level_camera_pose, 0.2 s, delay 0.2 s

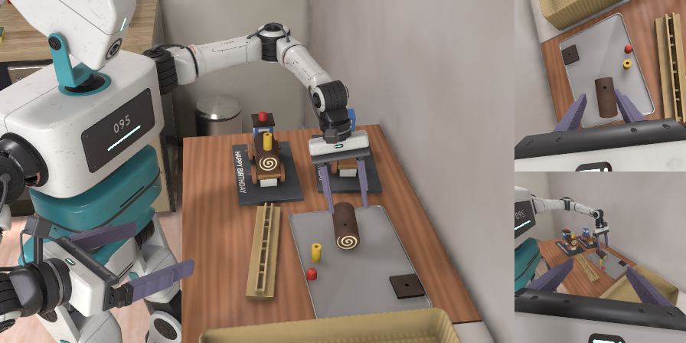R -169 610 610, 63 35 69, 75 -4 -66, 128. L 197 826 962, 18 94 -30, -98 20 2, 67. Base. Camera 929, -1 60 80, 100 2 0
R458652402563535569575496434128 L549706490518594470402520502067 B500500500

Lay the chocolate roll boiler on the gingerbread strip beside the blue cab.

L549709486519593470402521502067
